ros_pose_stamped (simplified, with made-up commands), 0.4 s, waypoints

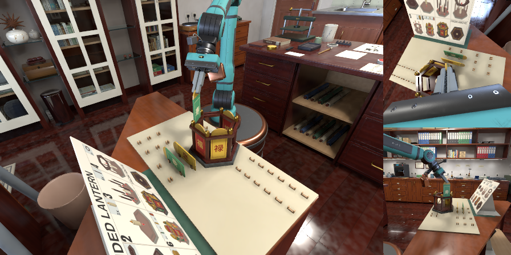R 605 227 265, 62 18 -77, 29 -96 1, 3. Base. Camera 1069 625 546, -59 -55 -58, -65 76 -5
pose: {position: {x: 0.6054, y: 0.2269, z: 0.2651}, orientation: {x: -0.930, y: -0.137, z: -0.339, w: 0.045}}
gripper: {position: 0.0030}
base: {forward: 0.0000, left: 0.0000, turn_left: 0.000}

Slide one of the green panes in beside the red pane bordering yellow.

pose: {position: {x: 0.6050, y: 0.2267, z: 0.2056}, orientation: {x: -0.930, y: -0.137, z: -0.339, w: 0.045}}
gripper: {position: 0.0000}
base: {forward: 0.0001, left: -0.0002, turn_left: 0.000}
